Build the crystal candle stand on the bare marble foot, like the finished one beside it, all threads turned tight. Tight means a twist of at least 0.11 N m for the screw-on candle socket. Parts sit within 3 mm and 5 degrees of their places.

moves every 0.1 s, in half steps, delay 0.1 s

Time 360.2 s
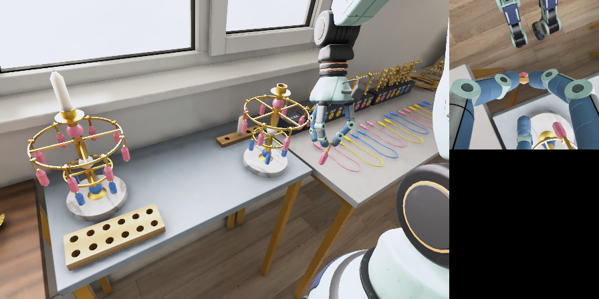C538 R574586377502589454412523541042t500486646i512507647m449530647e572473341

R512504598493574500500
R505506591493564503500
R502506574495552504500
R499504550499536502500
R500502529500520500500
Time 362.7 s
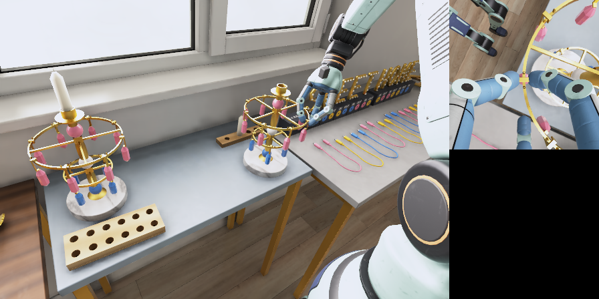C538 R570591404470585456449525582042t500486646i512507647m449530647e580488362

hold
Rt500497499i503502500
Rt500495500i503502500
Rt500497501
hold
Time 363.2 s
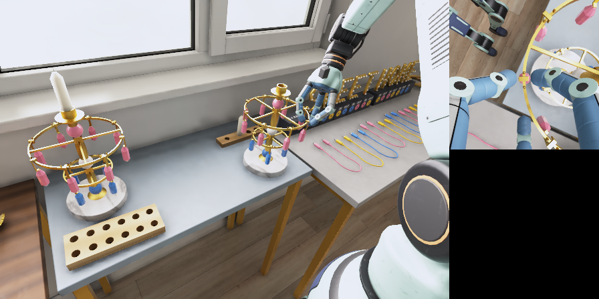C538 R570591404470585456449525582049t500481646i516509647m449530647e580488362

hold
hold
hold
hold
hold
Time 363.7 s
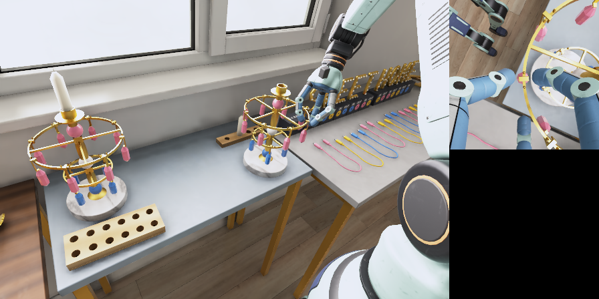C538 R570591404470585456449525582049t500480646i516509647m449530647e580488362

hold
hold
hold
hold
hold
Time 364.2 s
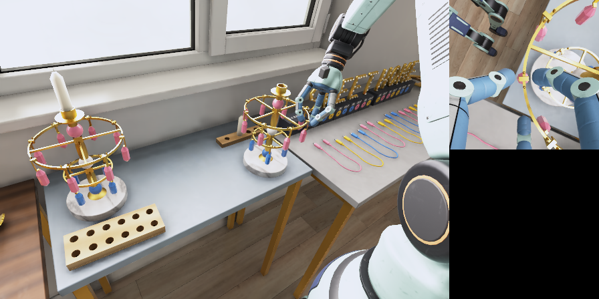C538 R570591404470585456449525582049t500480646i516509647m449530647e580488362

hold
hold
hold
hold
R500488500t500493500i508505500m512493501
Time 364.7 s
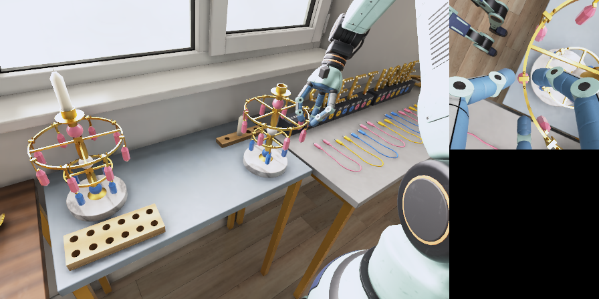C538 R570591404470585456449525582049t500480646i516509647m449530647e580488362

R502476501t500490500i510506500m525485500
R511468512504504498500t500491500i508505500
R523468530509510494500
R542478558517518490500
R553494582522526486500
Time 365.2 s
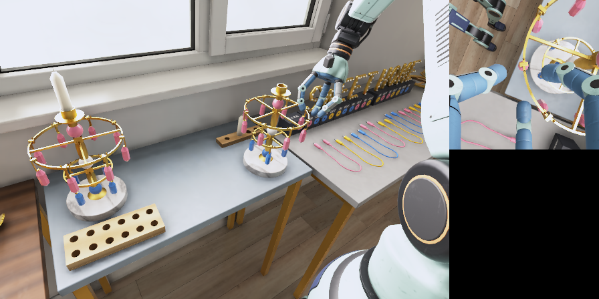C538 R575584411471589464456521588044t500470647i525515647m473515647e581486359

R542510602522532481500
R517520609522536479500m501500500
R489528611522536479500
R467534611519534479500
R456538610516534480500
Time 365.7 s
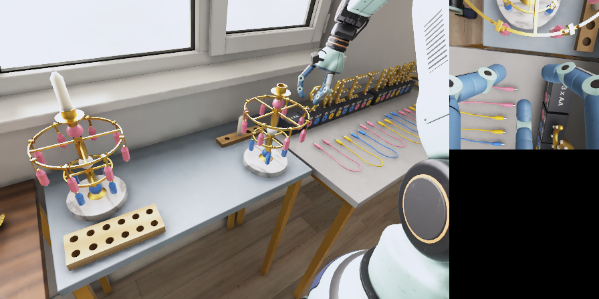C538 R578590441481598490489508599044t500470647i526515647m474515647e581495368

R452540608515534479500
R443546597514530480500
R433552576512526482500
R426560548509520484500
R419562522506514487500
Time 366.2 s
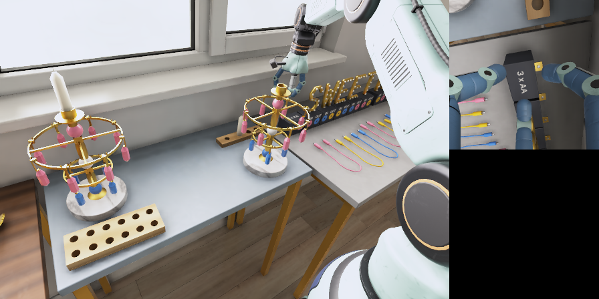C538 R563603463498600502515499599044t500470647i526515647m474515647e570513380

R421552499506510492500
R424536484505506496500
R432520472
R438510467501500498500
R443504463
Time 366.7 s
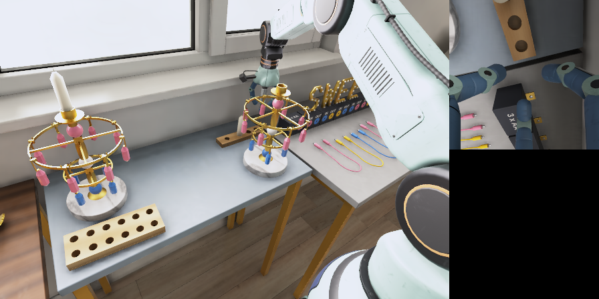C538 R543612459503600505520495598044t500470647i526515647m474515647e559514378

R443502463
R443500463
R446502465
R459502474
R475502483
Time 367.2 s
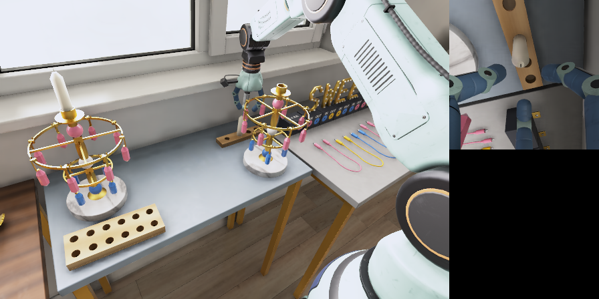C538 R529612449503600505520494598044t500470647i526515647m474515647e552510373

R487500491
hold
R498500499
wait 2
R500508500t500505500i495497500m504497500
R502520501
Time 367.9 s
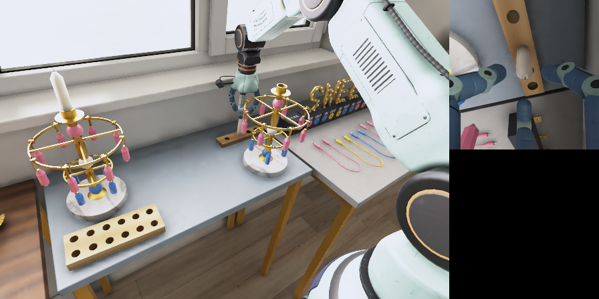C538 R527612448503600505520495598043t500470647i525515647m474515647e551510373

R502538501t500505500m504497500
R502552501t500505500i495497500m505498500
R502558501t500505500i495497500m505498500
R504556501t500505500i495497500m505498500
R503540499t500505500i495497500m505497500
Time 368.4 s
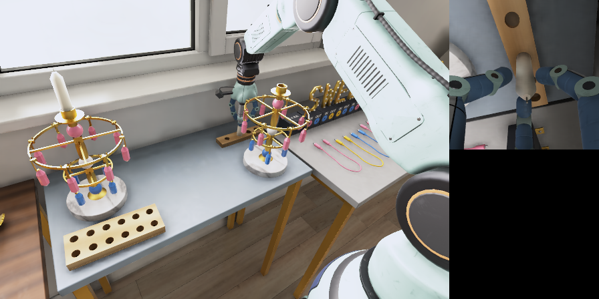C538 R528624448503600505520495598027t500479647i518510647m481511647e550517376

R502524501t500505500i495497500m505497500
R500512500t500505500i495497500m505497500
Rt500501500i499499500m502498500
Rt500503499i495497497m504497498
Rt500506497i490494494m508495495
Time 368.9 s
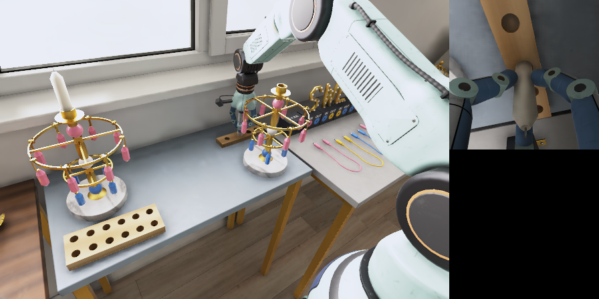C538 R528629448503600505520495598018t500483647i515508648m485509648e550519377

R500500500t500509495i487493492m512494493
R500490500t500507496i490495495m509495495
R500476500t500505497i492496496m507496496
R500454500
R500432500
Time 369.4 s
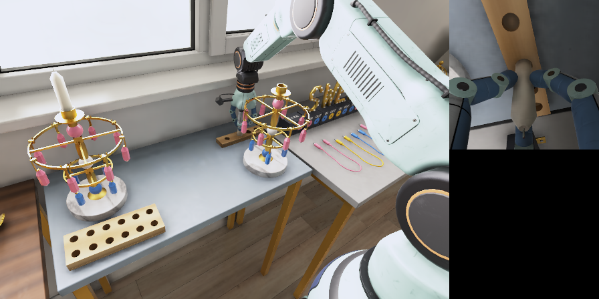C538 R528624448503600505520495598017t500483646i513508646m485508646e550516376

R500410500t500506498m508497497
R500400500
R500396500
R501396503
R501396503
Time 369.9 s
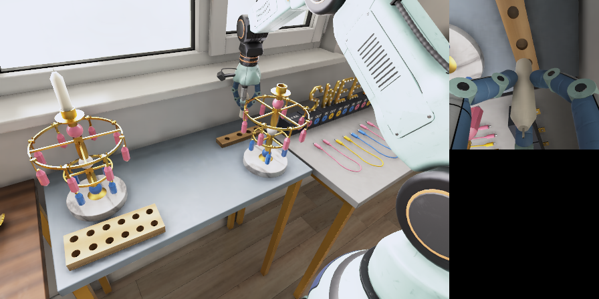C538 R528600448503600505520494598017t500484646i513508646m485508647e553503369

R500396500t500506497i491494496m509496496
R500396500i493495496m508496496
R501396498500498500500i492495496
R505400489500482500500t500505498
R513406477498464499500t500506498i491495496m508496496
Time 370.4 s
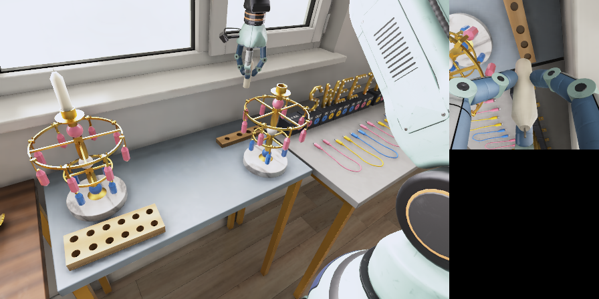C538 R528572448502600506517494598016t500484646i514508647m486508646e555494363

R519426465498442499500t500507497i490494495m509495495
R522450457500428500500t500508496i489494494m510494495
R525466454500422500500
R527474453498420499500
R527482453498420499500
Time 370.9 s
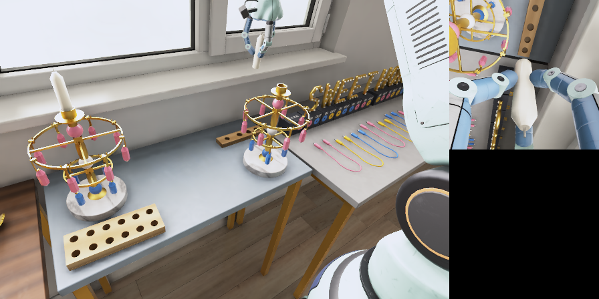C538 R534556437499600506458494591016t500484646i514507646m486508646e561481351

R528488452498420499500
R530494450498422499500
R531500451500422500500
R532504449500422500500
R531504451499424497500
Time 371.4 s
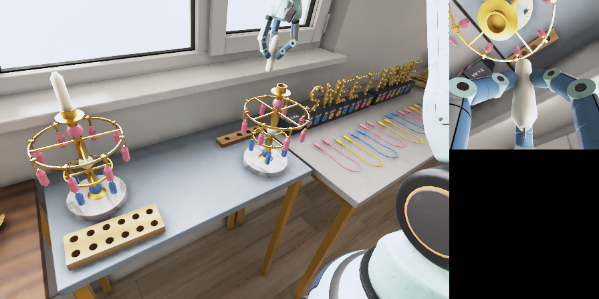C538 R542554424495600504408494538016t500484646i514507646m486508646e566472339

R527502458498432499500
R523502467500448500500
R515502479500464500500
R507502486498480499500t500507497i491494495m509496496
R505502493498490499500t500505498i493495496m507497497
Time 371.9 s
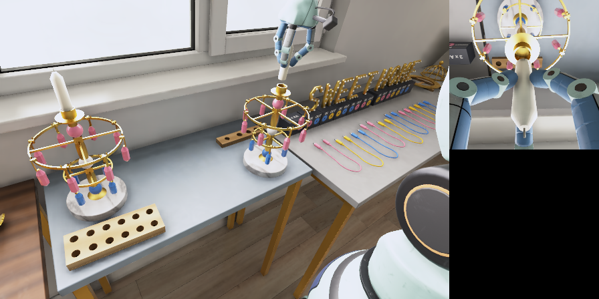C538 R548555415494600501401494489016t500484646i514507646m486508646e569469332

hold
R500500500500498500500
Ri492496496
hold
hold
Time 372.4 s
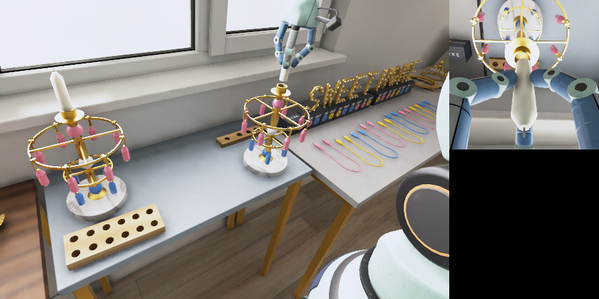C538 R548555414494600501401494486017t500483646i514507647m486508646e569469332

R500502500501500498500
R501506498501500496500
R501508498
R500510500
R500510500
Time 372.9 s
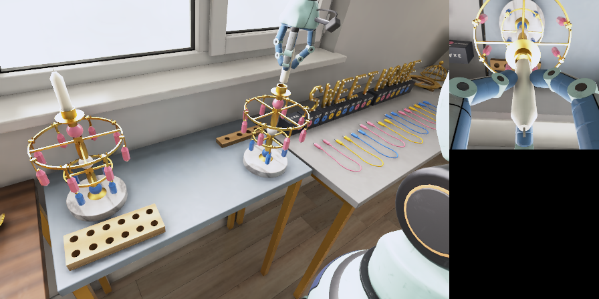C538 R549556414496600501401496486017t500483646i514507647m486508646e568469332

R500510500
R500510500
R500512500
R498512499
R498510499
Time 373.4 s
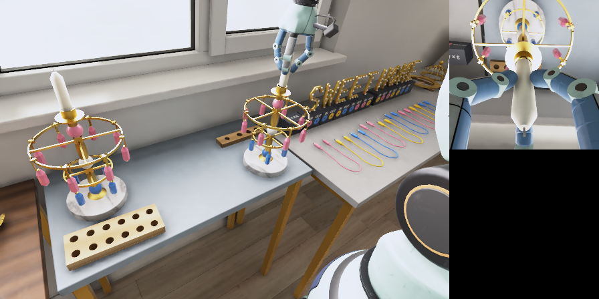C538 R549559414496600501401496486017t500483646i514507647m486508646e568470333

R500510500
R500512500
R500512500
R500510500
R500508500
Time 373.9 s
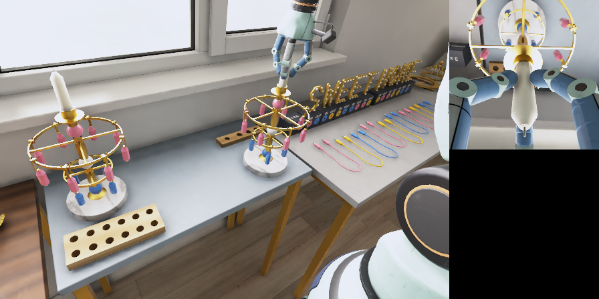C538 R549563414496600501401496486017t500483646i514507647m486508646e568470334

hold
hold
hold
Rt500503499i496498499m503498499
R500498500t500501500i499500500m501500500
Rt500498500i502501500m498501500
